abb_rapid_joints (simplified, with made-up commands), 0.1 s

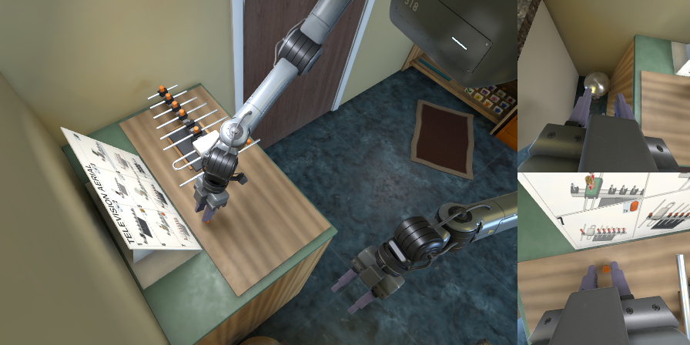R joints 27 3 -37 53 -15 -52 37, 583 -67 77, 36 8 -93, 22 -98 0, 28. L joints -34 18 -2 123 4 -51 23, 371 317 207, 63 11 -77, 17 -99 0, 44. Torso joints 653. Base. Camera 642 371 967, -25 -48 -84, -91 42 4
T_ROB_R: MoveAbsJ [26.5,3.2,-36.6,53.2,-15.1,-51.7,36.9], v10, fine, tool0;
T_ROB_R: g_MoveTo 28.0;
T_ROB_L: MoveAbsJ [-34.2,18.3,-1.5,123.3,3.8,-50.6,22.6], v10, fine, tool0;
T_ROB_L: g_MoveTo 43.5;
Set_torso [653.4];
Set_base [0.0,0.0,0.0];

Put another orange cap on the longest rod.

T_ROB_R: MoveAbsJ [26.6,3.1,-36.7,52.8,-15.0,-51.6,36.9], v20, fine, tool0;
Set_base [0.1,-0.1,0.0];
